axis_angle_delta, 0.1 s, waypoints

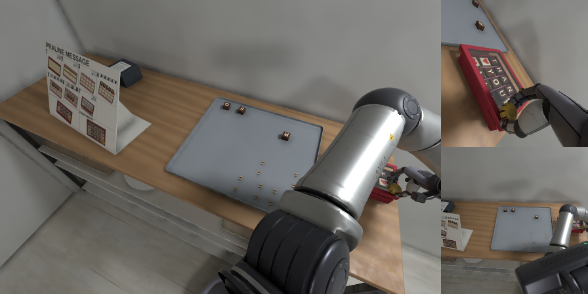R -71 -622 869, 3 2 -100, 60 -80 1, 28, tips 13 19 104, 20 59 105, 4 59 105, -9 32 49. Base. Head -46 52. Camera 101 -58 1426, 43 -44 -78, -72 -70 0

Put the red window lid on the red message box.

position: -0.2 0.0 -0.6; rotation: 0.57 -0.43 -0.70 0.4; gripper: 1.3; thumb: 0.2 2.4 -0.8; index: -0.2 -1.4 -0.4; middle: 0.1 -1.3 -0.5; ring: 0.0 0.0 0.0
base: 0.0 0.0 0.0
head: 0.4 0.0
